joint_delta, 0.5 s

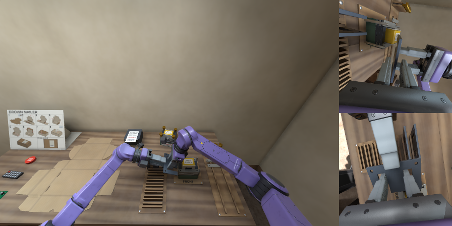R joints 51 35 128 104 36 109 -60, 501 -80 1000, 6 35 -93, 99 -17 0, 38. L joints 41 24 133 83 86 79 -4, 508 -38 1005, -16 -92 -35, -6 -34 94, 23. Torso joints 830. Base. Camera 138 -15 1565, 82 -13 -56, -16 -99 0

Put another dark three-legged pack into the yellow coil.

R533486505433427558688490 L691519350386507654255503 B500500500
